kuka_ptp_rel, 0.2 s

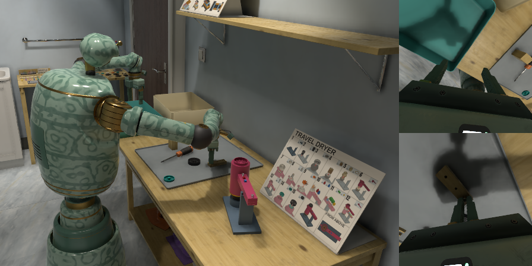R joints 82 36 -82 83 108 -103 112, 558 -212 32, 0 0 -100, -55 -84 0, 8. L joints 107 64 -86 116 139 -122 105, 439 301 210, 0 0 -100, 19 -98 0, 80. Torso joints 273. Base. Camera -426 -1387 792, 57 73 -38, 80 -60 3

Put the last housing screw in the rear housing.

R: PTP_REL {A1 0.36, A2 -0.01, A3 -0.01, A4 0.04, A5 0.41, A6 -0.34, A7 0.19}
R: GRIP(6.9)
